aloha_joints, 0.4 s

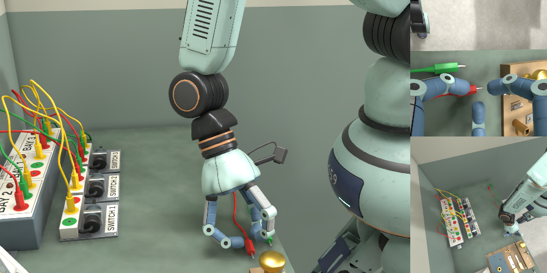R joints -9 34 126 52 37 -100, 287 179 26, -28 46 -85, 52 81 26, 26, tips 0 -21 133, 18 10 132, -18 11 133. Torso joints 273. Base. Camera 455 749 483, -14 -90 -42, -99 15 0
[-0.163, 0.600, 2.196, 0.905, 0.649, -1.753, 0.18, 0.000, -0.021, 0.133, 0.018, 0.010, 0.132, -0.018, 0.011, 0.133, 0.273, 0.000, 0.000, 0.000]

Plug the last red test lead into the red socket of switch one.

[-0.166, 0.640, 2.204, 1.005, 0.606, -1.822, 0.19, 0.000, -0.021, 0.133, 0.018, 0.010, 0.132, -0.019, 0.011, 0.132, 0.273, 0.000, 0.000, 0.000]
